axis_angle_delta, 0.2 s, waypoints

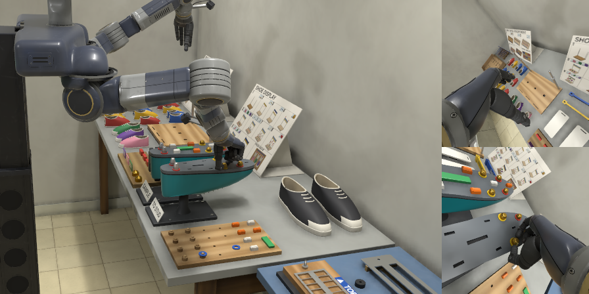R 499 -46 152, 4 2 -100, 78 63 5, 11, tips 16 28 107, 18 64 108, 7 44 65, -10 42 57, -22 42 52. L 540 558 429, -1 0 -100, -34 -94 0, 96, tips 15 12 123, 21 -106 124, 4 -106 125, -13 -107 122, -28 -104 102. Base. Camera -43 -1451 753, 33 88 -33, 94 -33 6

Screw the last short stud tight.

right position: 0.1 0.0 0.0; rotation: 0.05 0.04 1.00 8.9; gripper: 1.1; thumb: 0.2 0.1 0.0; index: 0.0 0.1 0.0; middle: 0.0 0.0 0.6; ring: 0.0 -0.2 0.4; little: 0.1 -0.3 0.4
left position: 0.0 0.1 -0.1; rotation: -0.68 -0.40 -0.61 0.1
base: 0.0 0.0 0.0
